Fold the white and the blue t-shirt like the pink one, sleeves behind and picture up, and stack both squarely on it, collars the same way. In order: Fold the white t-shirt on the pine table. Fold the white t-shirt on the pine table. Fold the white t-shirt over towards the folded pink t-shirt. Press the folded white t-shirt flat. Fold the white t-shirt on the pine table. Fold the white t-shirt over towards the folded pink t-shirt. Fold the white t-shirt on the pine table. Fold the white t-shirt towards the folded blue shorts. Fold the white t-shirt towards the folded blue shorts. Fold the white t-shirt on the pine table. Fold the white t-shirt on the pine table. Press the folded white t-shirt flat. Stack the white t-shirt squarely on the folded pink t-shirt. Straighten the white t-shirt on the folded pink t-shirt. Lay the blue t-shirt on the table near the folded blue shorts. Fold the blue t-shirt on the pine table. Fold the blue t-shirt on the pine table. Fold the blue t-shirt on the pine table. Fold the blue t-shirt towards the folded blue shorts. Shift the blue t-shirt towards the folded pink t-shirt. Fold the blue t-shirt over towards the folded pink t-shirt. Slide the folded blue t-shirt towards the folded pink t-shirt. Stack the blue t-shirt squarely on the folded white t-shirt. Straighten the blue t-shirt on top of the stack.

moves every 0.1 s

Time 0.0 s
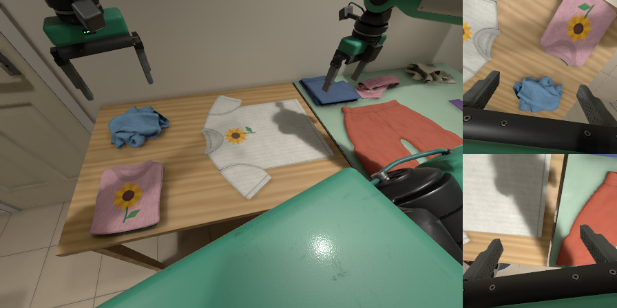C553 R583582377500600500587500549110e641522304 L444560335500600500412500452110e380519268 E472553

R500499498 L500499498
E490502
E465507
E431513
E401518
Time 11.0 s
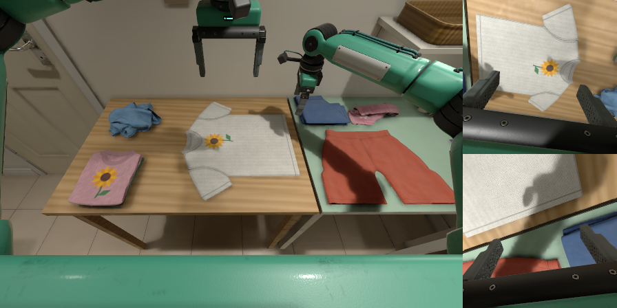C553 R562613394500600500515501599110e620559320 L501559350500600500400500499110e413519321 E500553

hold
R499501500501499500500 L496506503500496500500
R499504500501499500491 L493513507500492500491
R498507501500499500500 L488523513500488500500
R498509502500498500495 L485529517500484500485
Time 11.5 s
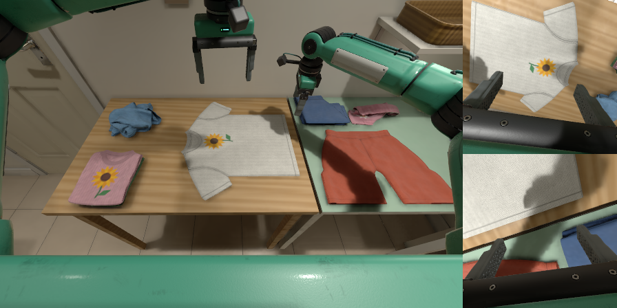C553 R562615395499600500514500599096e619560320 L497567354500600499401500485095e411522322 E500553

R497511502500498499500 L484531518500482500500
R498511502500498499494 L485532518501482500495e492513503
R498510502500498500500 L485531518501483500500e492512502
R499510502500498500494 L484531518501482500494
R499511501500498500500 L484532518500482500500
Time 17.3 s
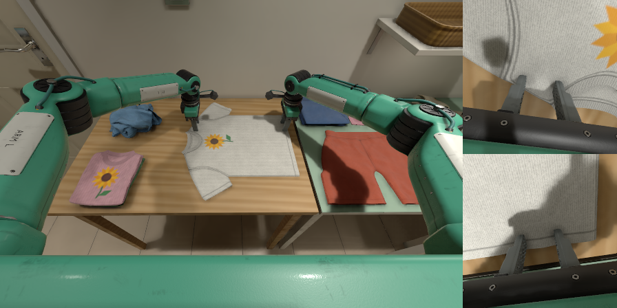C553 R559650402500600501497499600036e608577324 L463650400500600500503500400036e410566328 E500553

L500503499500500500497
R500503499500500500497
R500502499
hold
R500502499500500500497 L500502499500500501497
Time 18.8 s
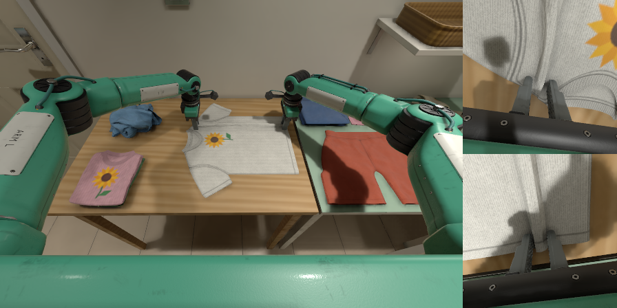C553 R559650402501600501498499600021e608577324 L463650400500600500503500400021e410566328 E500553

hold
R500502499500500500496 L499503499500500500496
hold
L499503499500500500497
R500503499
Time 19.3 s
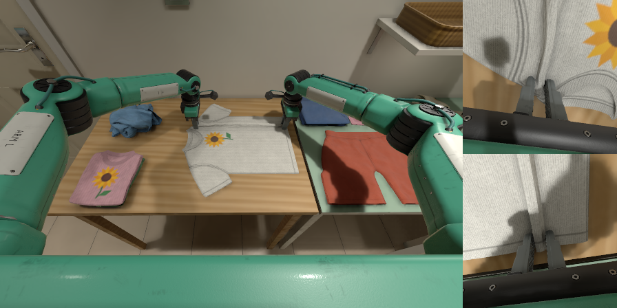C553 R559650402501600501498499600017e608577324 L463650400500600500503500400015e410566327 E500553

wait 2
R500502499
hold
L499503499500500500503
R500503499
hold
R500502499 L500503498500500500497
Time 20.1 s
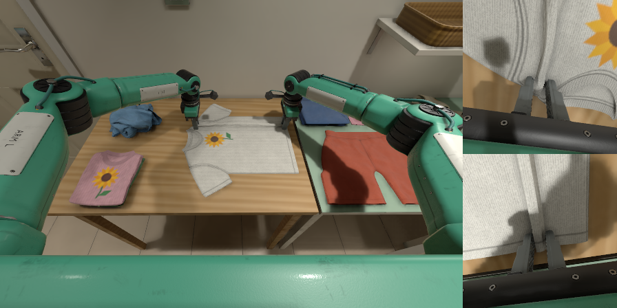C553 R559650402501600501498499600017e608577324 L463650400500600500503500400017e410566327 E500553

hold
L499504499
L499503499
hold
R499503499
hold
hold
R500502499
hold
hold
hold
R500503499
hold
hold
R500502499
L499504499
hold
L499503499
R500503499
hold
hold
hold
R500502499
hold
hold
R500503499
hold
R500502499
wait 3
R500503499
hold
hold
R500502499
hold
hold
R500503499
R500503499500500500495 L499503499500500501497
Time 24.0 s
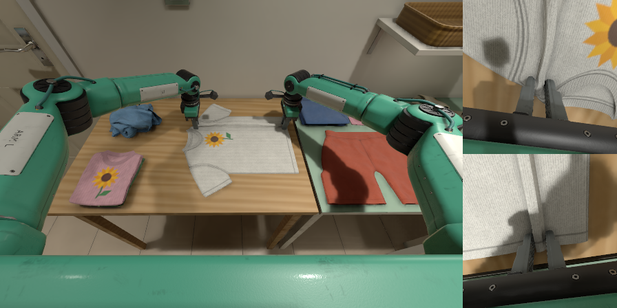C553 R559650402501600501498499600017e608577324 L463650400501600500502500400015e410566327 E500553

hold
R500502499
hold
R500502499500500500496 L500504499500500500496
hold
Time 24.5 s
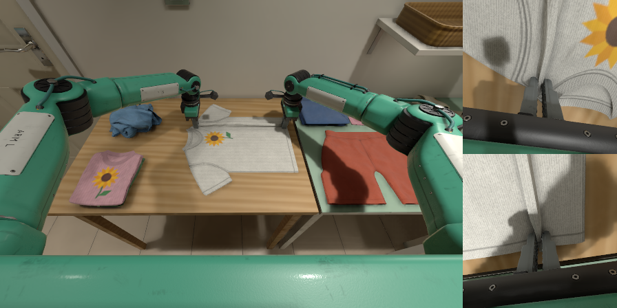C553 R559650402500600501498499600008e608577324 L463650400500600500502500400007e410566328 E500553

R500503499500500500497 L499503498500500500497
hold
hold
R500502499
hold
R500502499500500500490 L499503498500500500490
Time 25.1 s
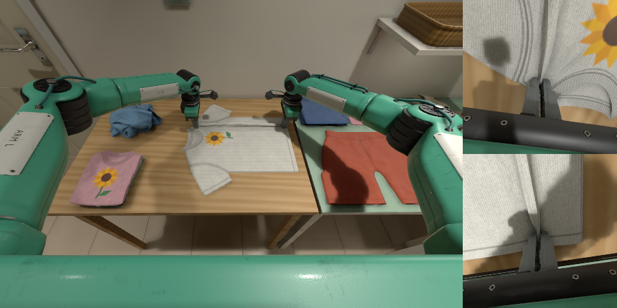C553 R559650402500600501498499600003e608577324 L463650400500600500502500400003e410566327 E500553

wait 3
R500503499
hold
hold
R500495499 L500495499
R500485499 L500486500
R500472499 L499473501
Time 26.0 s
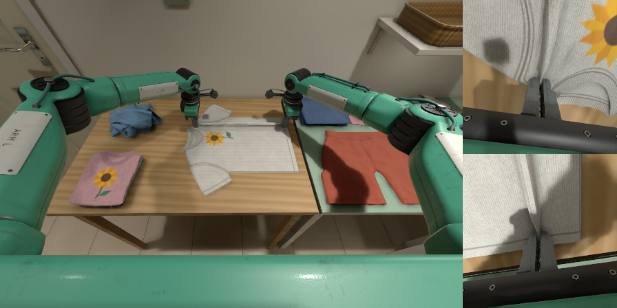C553 R559648402500600501498499600003e609576323 L463648399500600500502500400003e409565327 E500553

R501463499 L499463500
R501460500 L500459501
R500460502 L500460502501500500500
R499461503502499500500e499480504 L500461504502500500500
R500460504503499500500 L499460504503500500500
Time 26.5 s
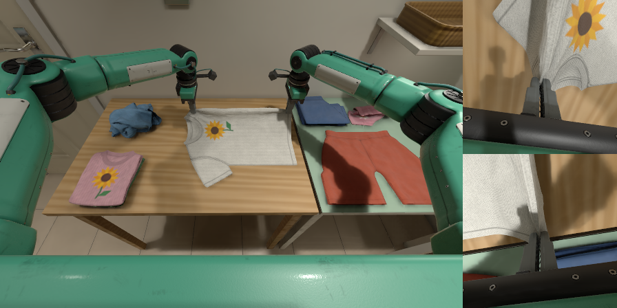C553 R559628403500600502497498600003e611567324 L463628401500600502502502400003e407554326 E500553

R500460504504500500500 L499460504504500500500
R500460505505500500500 L500460505505500500500
R500461506505500500500 L500461506505500500500
R500461507505500500500 L500460506506500500500
R500461508506500500500 L499461507506500500500
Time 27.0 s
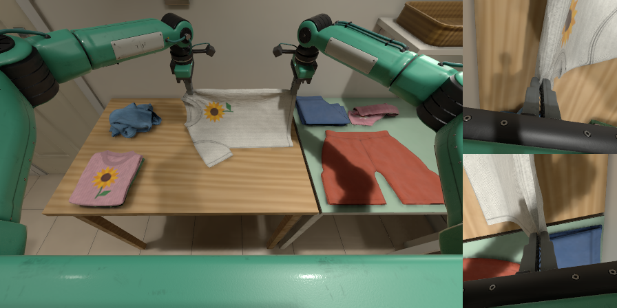C553 R559607406500600510497490599003e613557323 L462607404500599510502510401003e405544325 E500553

R499461508507500500500e497481502 L499461507506500500500
R500461509506500500500 L500461508506500500500
R500461510506500500500 L501461510507500501500
R500462512506500500500 L500462512507500501500
R500462514507500500500 L499463514507500500500
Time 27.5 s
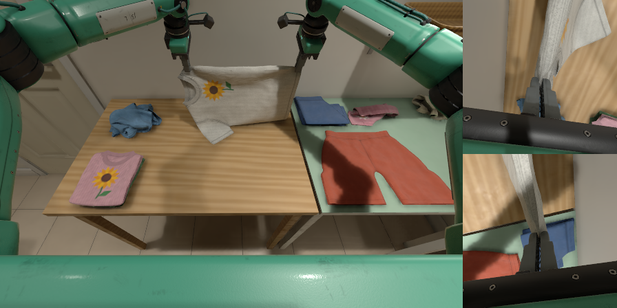C553 R559587412499598521497479598003e612549324 L463587410499598521502521402003e405535323 E500553

R500463517508500500500 L499463516507499500500
R499464518508500500500 L500463518507500500500
R499464520508500500500e484483505 L500464520507500500500
R500466520507501500500 L499466520508500500500e517487501
R500472517506500500500 L500473516507500500500
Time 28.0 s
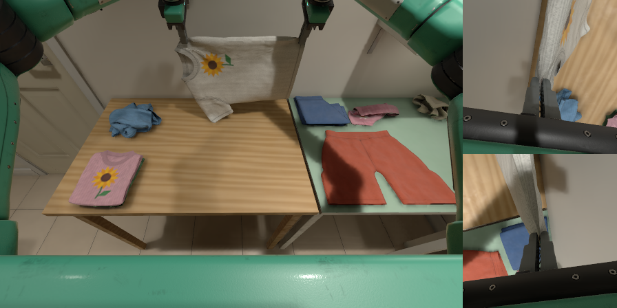C553 R559568422499594533498467594003e606539325 L462568420499594533502533406003e411527323 E500553

R500480511505500499500 L499479511505500500500
R500489505 L500489506503500500500
R500496501502500500500
hold
hold
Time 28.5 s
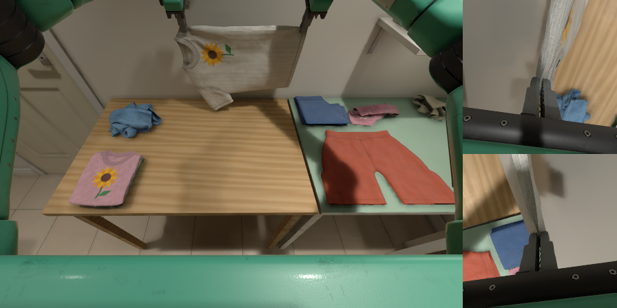C553 R559563426499593537497463593003e604537326 L462563423499593537502537407003e414525323 E500553

hold
L499499498
hold
L499499497
hold
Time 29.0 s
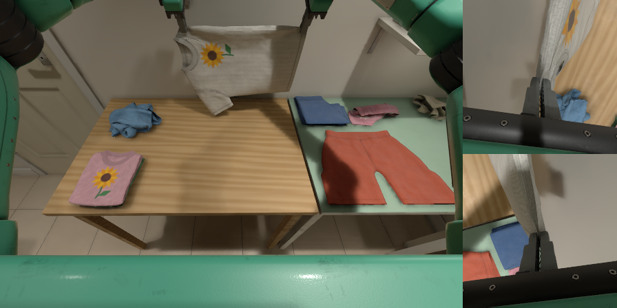C553 R559563426499593537497463593003e604537326 L462563423499593537502537407003e413525323 E500553

L499499498
hold
hold
hold
hold
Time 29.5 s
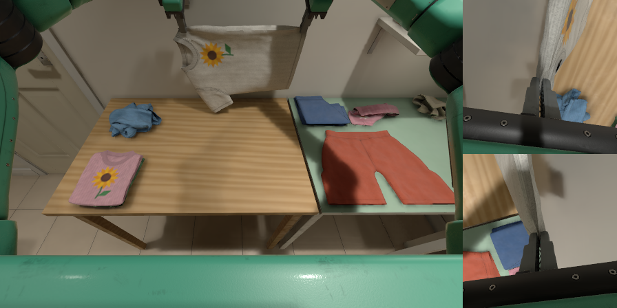C553 R559563426499593537497463593003e604537326 L462563423499593537502537407003e413525323 E500553

hold
hold
hold
hold
hold
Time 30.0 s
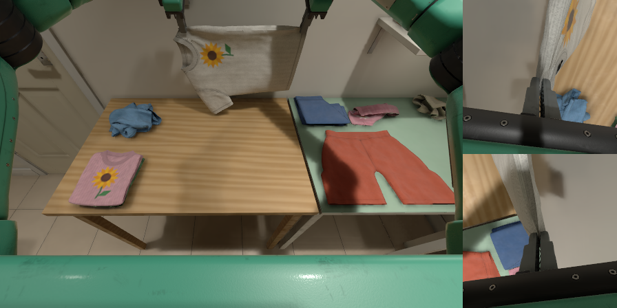C553 R559563426499593537497463593003e604537326 L462563423499593537502537407003e413525323 E500553

hold
hold
hold
hold
hold
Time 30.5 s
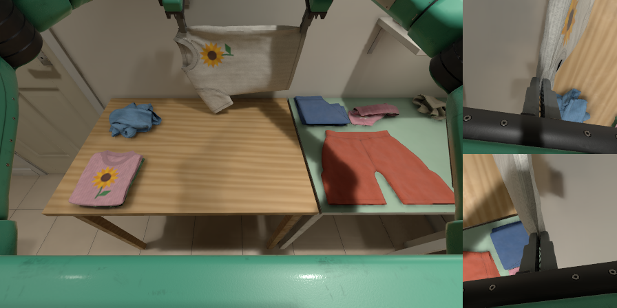C553 R559563426499593537497463593003e604537326 L462563423499593537502537407003e413525323 E500553

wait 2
R493498499 L493499498
R485498498500501500500 L485498498
R476497497 L476498497
R471498494 L472499495
R479503485501500500500 L479503487
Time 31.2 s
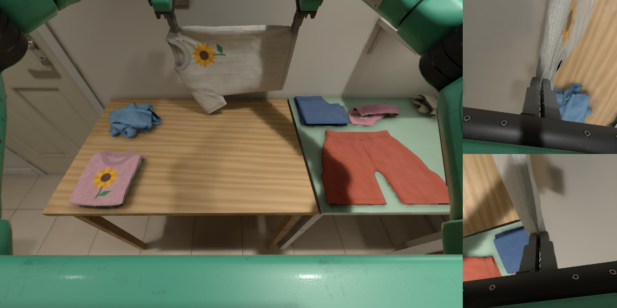C553 R550563425499593537498463593003e599537327 L454563422499593538502538407003e407525321 E500553

R490508476502500500500 L490508477501500500500
R499512471502500501500e525508491 L498512472502500500500
R501514470502500501500e525508490 L501513471502500500500
R501516471e523510490 L500516472502500500500
R500517473501500500500e520511491 L500518472502500500500
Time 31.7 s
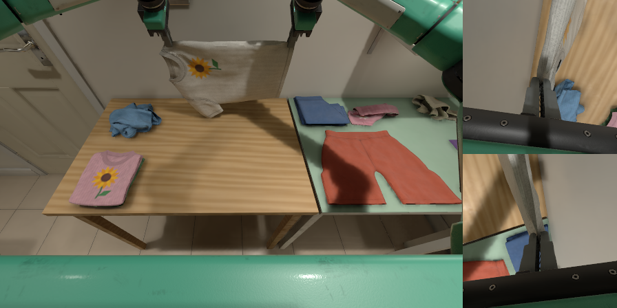C553 R548570411499591541498459591003e612541323 L451570409499591541502541409003e392526315 E500553

R500518474502500500500e519511491 L500519473
R500519473e517510491 L500518474501500500500
R500519473501500500500 L500519475502500500500
R500519475501500500500 L500520475
R500520475501500500500 L500521475501500500500
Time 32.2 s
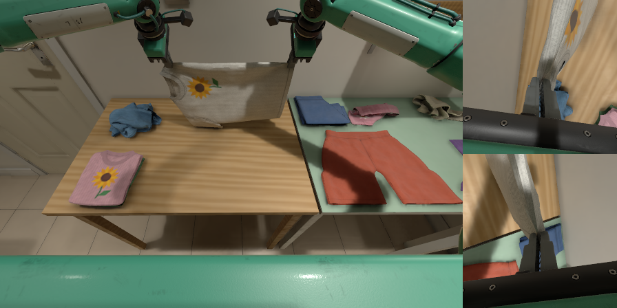C553 R548580398499590543499457590003e622546318 L451580396499590543502544410003e383529309 E500553

R500521475501500500500 L500521475501500500500
R500521476 L501520476
R500522476501500500500 L500520476501500500500
R501521476502500500500 L500522477502500500500e490506494
R500521476 L500522476
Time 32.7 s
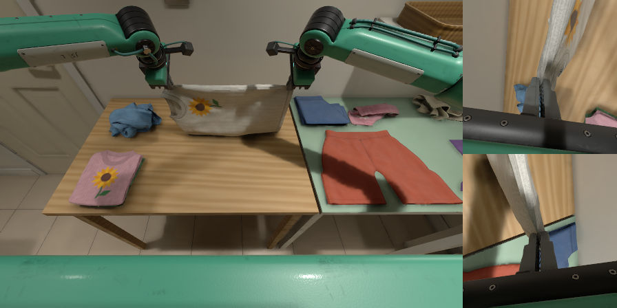C553 R548592386499589546498454589003e629552313 L452592384499589546502546411003e376533305 E500553

R500521476501500500500 L500521476501500500500
R500522476501500500500 L499522476501500500500
R500522476502500500500 L500521477502500500500
R500521476e508507492 L500521477502500500500
R500521477502500500500 L501522476
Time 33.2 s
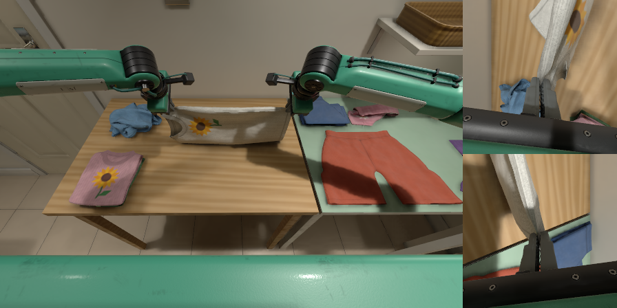C553 R549604374499588548499452588003e634557309 L452604372499588548502548412003e372538302 E500553

R500521477 L501522477502500500500
R500522477502500500500 L500522477502500500500
R500522477 L500522477502500500500
R500522477502500500500 L500522477e497511499
R500522478 L500522478502500500500e497510499
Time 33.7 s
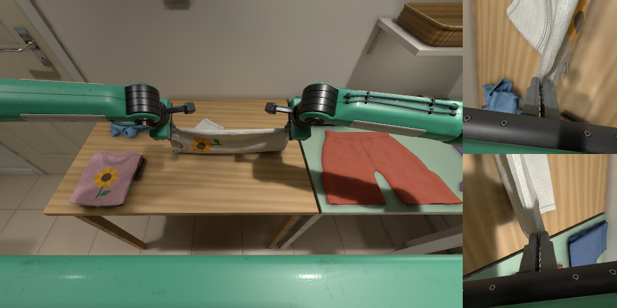C553 R549616363499586551499449586003e638563305 L452616360499586551502551414003e369544301 E500553

R500522478501500500500 L500523477e497512499
R500522477501500500500 L500523477502500500500e499514500
R500522477 L500522478
R500523477501500500500 L500522478
R500523478 L500523477
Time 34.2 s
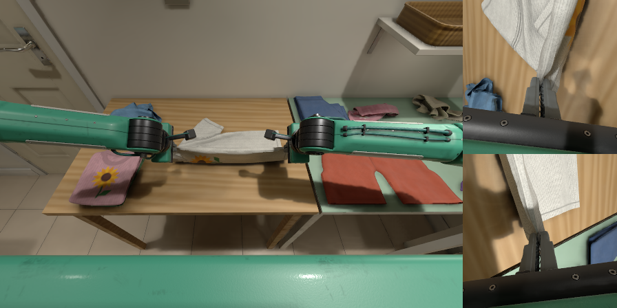C553 R549628351499585552499448585003e640570302 L452628349499585553502553415003e367551300 E500553

R500523478 L500523477
R500522478e501511496 L500523478
R500522477e501511496 L500523478
R500523477e500512496 L500523478
R500523478 L500522478
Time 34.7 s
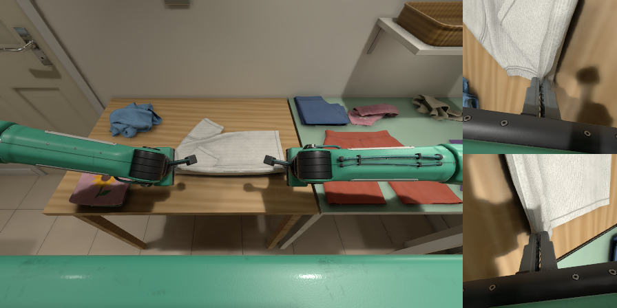C553 R549641340499585553498447585003e641577299 L453641338498585553502553415003e367560300 E500553

R500518483 L500518482
R500513487 L500513487
R500506493 L500507493
hold
hold
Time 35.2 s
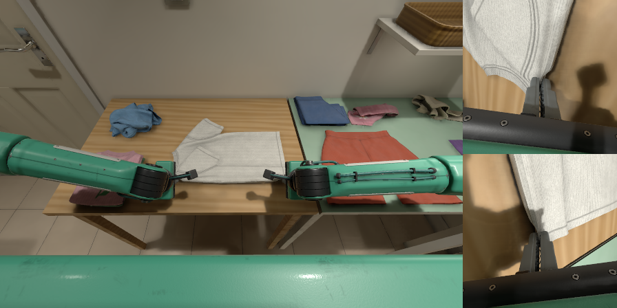C553 R549647334499585553498447585003e641581298 L453648332499585552502552415003e368566300 E500553

R500499499
hold
hold
L500499500
R501500500
L501499500501501500500
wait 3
R500499499
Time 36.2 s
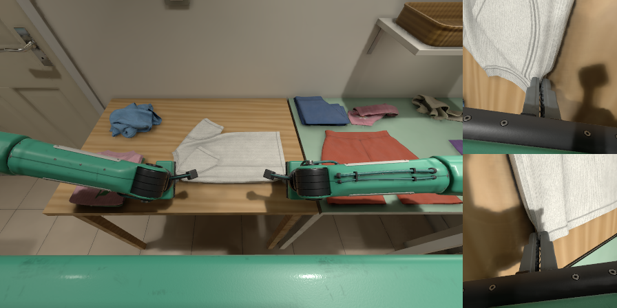C553 R550648335499585553498447585003e641581298 L453648332499585553501553415003e368565300 E500553

R500498499500500500511 L499499499500500500511
L499498499
R500497499500500500508 L500497499500500500509
hold
R500495498 L500496498
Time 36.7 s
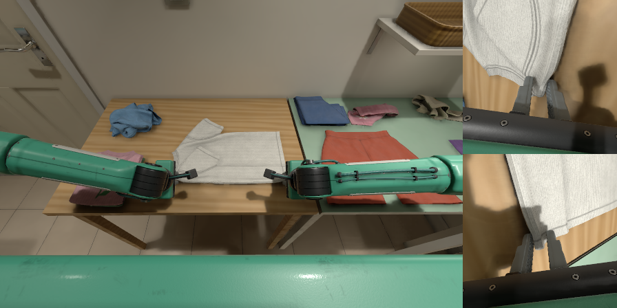C553 R550647334499585552498448585020e641580298 L453647332499585553501553415020e368565300 E500553

R500492495 L500492495
R500487492 L500486492e500491500
R500481489 L500481489
R500482490 L500482491
L500491494
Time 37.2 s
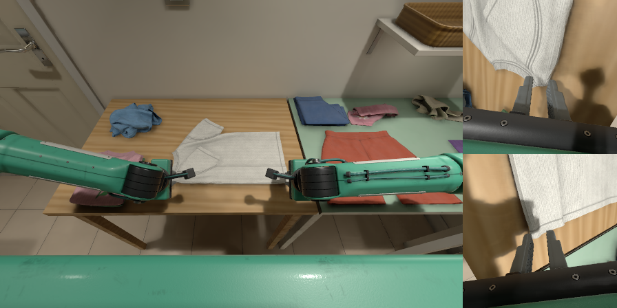C553 R550640331499585553498447585020e642578297 L453640329499585553501553415020e366562299 E500553

L500497498
R500499500
R500499499
R500495501499500500500 L501495502498499500500
R501488504496500500500 L502488507495499500500
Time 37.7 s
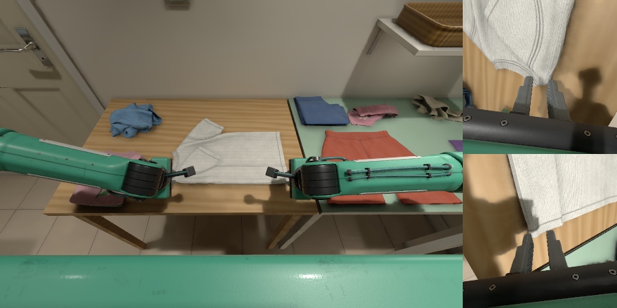C553 R550639331499586551498449586020e642577297 L453639329499586551502551414020e366561299 E500553

R501481511492500500500 L504481515492500500500
R501476517487500500500 L506476524488500500500
R501479523485499499500 L508478533485499499500
R501488529485499500500 L511487539485499499500e517481516
R500497532486500500504 L512497542486500500503e523489521
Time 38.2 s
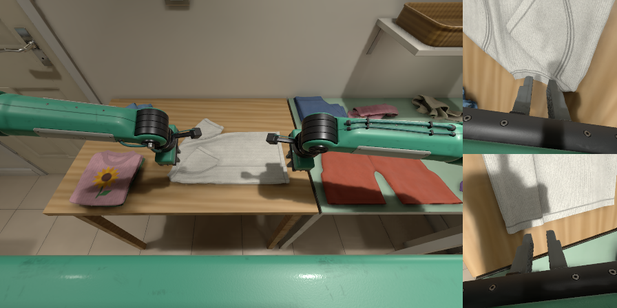C553 R550630343500596529498471596020e641568302 L457630345499596529503529404020e371549304 E500553

R500501533487500500500 L513500543487500500500e527495523
R500501533488500500500 L512500543488500500500
R500501533489500500500e484497517 L512501542489500500500
R500502533491500500505e481499518 L512501542490500500505
R500503534492500500500e480500518 L512501543492500500500
